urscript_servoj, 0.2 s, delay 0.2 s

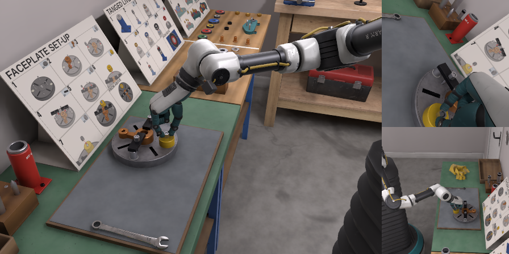R joints -5 56 100 52 -54 6, 440 -478 76, 0 0 -100, 100 6 0, 0, tips 15 38 124, 16 60 125, 7 44 66, -10 40 59, -21 40 54. Torso joints 428. Base. Camera 520 268 633, -15 -80 -58, -98 19 0
servoj([-0.0891, 0.9809, 1.7523, 0.9092, -0.9391, 0.1095])
rq_move(255)
set_thumb([0.015, 0.038, 0.124])
set_index([0.016, 0.060, 0.125])
set_middle([0.007, 0.044, 0.066])
set_ring([-0.010, 0.040, 0.059])
set_little([-0.021, 0.040, 0.054])
set_torso([0.428])
set_base([0.000, 0.000, 0.0000])

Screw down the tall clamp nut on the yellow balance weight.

servoj([0.0431, 0.6421, 1.7787, 0.1610, -1.3568, 0.8816])
set_thumb([0.017, 0.050, 0.120])
set_index([0.018, 0.047, 0.120])
set_middle([0.007, 0.045, 0.063])
set_ring([-0.010, 0.041, 0.057])
set_little([-0.021, 0.040, 0.052])
set_base([0.000, 0.000, -0.0002])
